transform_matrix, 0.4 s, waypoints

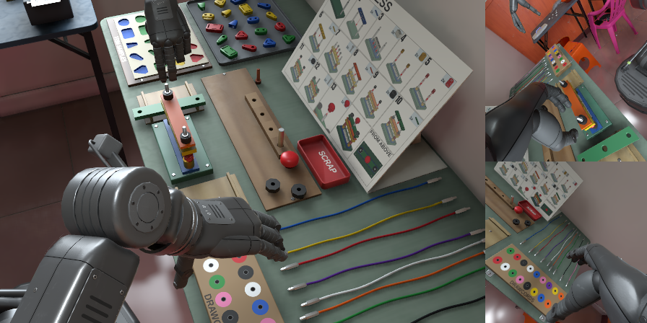R 438 -255 246, 0 0 -100, 97 25 0, 96, tips 15 -12 123, 21 106 124, 4 106 125, -13 107 122, -28 104 102. L 446 251 168, 1 -1 -100, -1 100 -1, 39, tips 15 -20 124, 24 -74 125, 7 -74 125, -10 -40 66, -22 -39 59. Camera 377 -574 784, 18 64 -74, 96 -28 -1
right matrix: -0.247 0.969 -0.001 0.438 0.969 0.247 -0.003 -0.255 -0.003 -0.001 -1.000 0.246; gripper: 0.096; thumb: 0.015 -0.012 0.123; index: 0.021 0.106 0.124; middle: 0.004 0.106 0.125; ring: -0.013 0.107 0.122; little: -0.028 0.104 0.102
left matrix: -1.000 -0.006 0.006 0.446 -0.006 1.000 -0.009 0.251 -0.006 -0.009 -1.000 0.168; gripper: 0.039; thumb: 0.015 -0.020 0.124; index: 0.024 -0.074 0.125; middle: 0.007 -0.074 0.125; ring: -0.010 -0.040 0.066; little: -0.022 -0.039 0.059

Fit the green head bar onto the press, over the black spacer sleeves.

right matrix: -0.247 0.969 0.000 0.438 0.969 0.247 -0.003 -0.255 -0.003 -0.001 -1.000 0.246
left matrix: -0.999 -0.034 0.001 0.469 -0.034 0.999 -0.002 0.297 -0.001 -0.002 -1.000 0.175
